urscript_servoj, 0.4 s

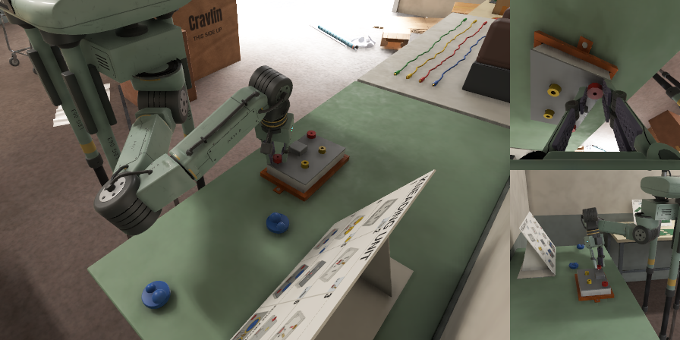R joints 51 86 -66 133 113 -96 -29, 518 132 78, -12 27 -96, -91 -42 0, 25. Torso joints 621. Base. Camera 943 -399 622, -52 54 -66, 74 67 -3
servoj([0.8974, 1.5049, -1.1447, 2.3199, 1.9781, -1.6686, -0.5124])
rq_move(201)
set_torso([0.621])
set_base([0.000, 0.000, 0.0000])

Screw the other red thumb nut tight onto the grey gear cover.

servoj([0.9012, 1.4964, -1.1587, 2.3266, 1.9625, -1.6656, -0.5154])
rq_move(219)
set_base([0.000, 0.000, 0.0001])
